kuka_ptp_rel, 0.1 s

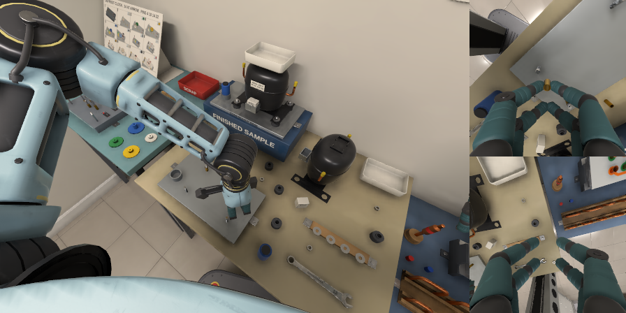R joints 71 104 -56 130 -77 98 -23, 315 -389 1035, 0 1 -100, -62 -79 -1, 24, tips 19 -20 131, 19 20 131, -19 20 131, -19 -20 131. L joints 112 23 -124 126 -88 59 123, 324 59 880, 1 0 -100, 89 45 1, 6, tips 19 10 131, 19 -12 131, -19 -6 130, -19 6 130. Torso joints 688. Base. Camera 124 15 1379, 58 13 -80, 22 -97 0

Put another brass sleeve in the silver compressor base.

R: GRIP(23.8)
L: PTP_REL {A1 -0.05, A2 -0.32, A3 -0.14, A4 -0.02, A5 -0.14, A6 -0.11, A7 0.09}
L: GRIP(0.0)
